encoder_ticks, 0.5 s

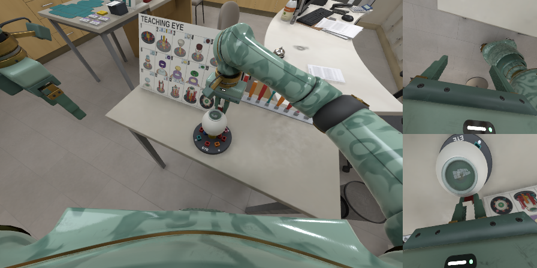R joints 78 17 -65 96 124 -140 -31, 486 -54 110, -2 2 -100, 41 91 1, 17. L joints 131 78 -105 123 147 -124 64, 383 360 220, -1 0 -100, -42 -91 1, 96. Torso joints 278. Base. Camera 159 3 477, 52 2 -86, 4 -100 0
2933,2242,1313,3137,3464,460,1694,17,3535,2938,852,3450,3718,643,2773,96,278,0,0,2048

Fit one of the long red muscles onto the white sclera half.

2913,2239,1316,3134,3437,465,1682,27,3535,2938,852,3450,3718,643,2773,96,278,0,0,2048
